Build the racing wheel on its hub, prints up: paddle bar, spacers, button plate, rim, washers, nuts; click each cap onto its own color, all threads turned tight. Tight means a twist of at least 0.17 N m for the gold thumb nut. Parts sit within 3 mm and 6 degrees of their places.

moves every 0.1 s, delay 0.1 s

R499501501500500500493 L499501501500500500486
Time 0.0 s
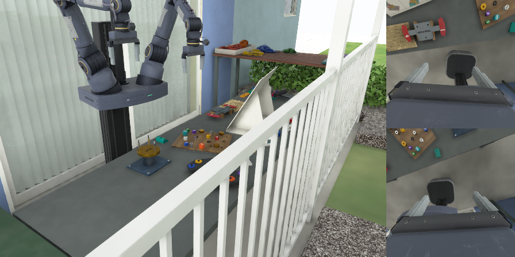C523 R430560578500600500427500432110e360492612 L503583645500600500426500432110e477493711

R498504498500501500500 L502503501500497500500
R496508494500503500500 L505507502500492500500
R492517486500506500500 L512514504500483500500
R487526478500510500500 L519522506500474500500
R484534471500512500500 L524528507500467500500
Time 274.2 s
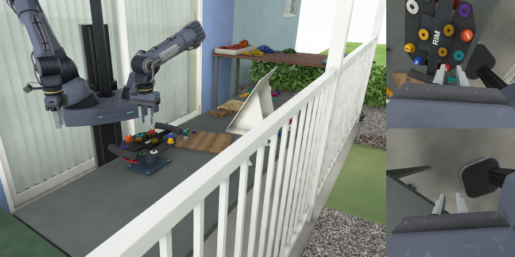C523 R373611519500600500478500598027e342492557 L464612534500600500407500536026e506530592

L542506541e519490549
L541508540e516491548
L540515539e513495544
L537523536e511500537
L533531533e511506531
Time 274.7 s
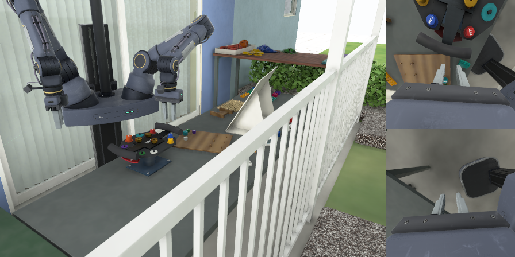C523 R374611519500600500478500598027e342492556 L482618552500600500407500536026e514527615

L532536531e511510527
L526535526e510512520
L521532521e508512514
L513524514e506509508
L506515507e503506503
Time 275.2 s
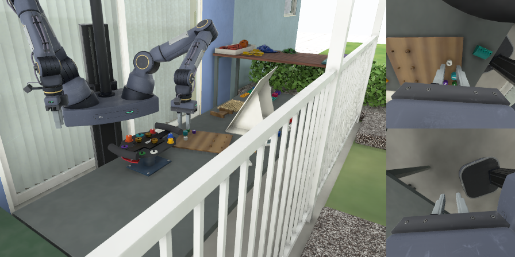C523 R374611519500600500478500598027e342492556 L495634564500600500407500536026e519533625

hold
L500502501
hold
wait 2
L499507500
L499514500
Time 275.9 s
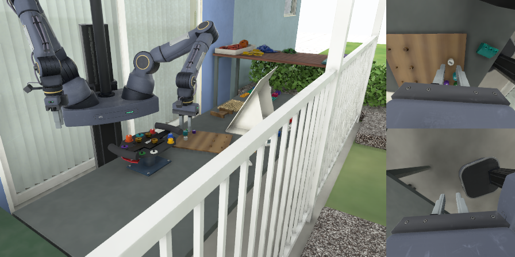C523 R374611519500600500478500598027e342492556 L495635565500600500407500536026e520534625

L499522500
L499524500
L499519500
L500511501
L500505501
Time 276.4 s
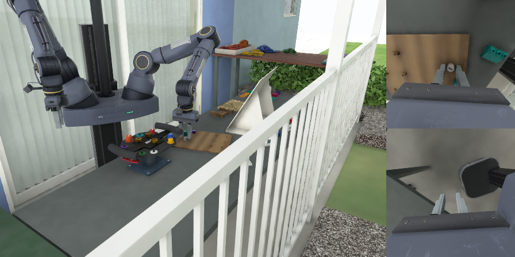C523 R374611519500600500478500598027e342492557 L495644564500600500407500536026e522540621

hold
hold
hold
L499500501500500500474
hold
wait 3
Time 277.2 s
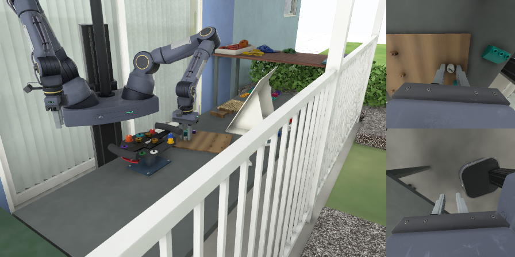C523 R374611519500600500478500598027e342492556 L495645564500600500407500536017e522540621

hold
L499498500
L499492500
L499481499e496488507
L499469498e493481510
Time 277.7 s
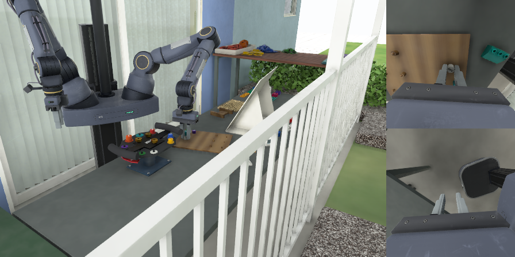C523 R374611519500600500478500598027e342492556 L495641564500600500407500536017e521538622

L496462491e490477506
L492459480e489479496
L488460469e490485485
L486462463e490490477
L485467459e491495471
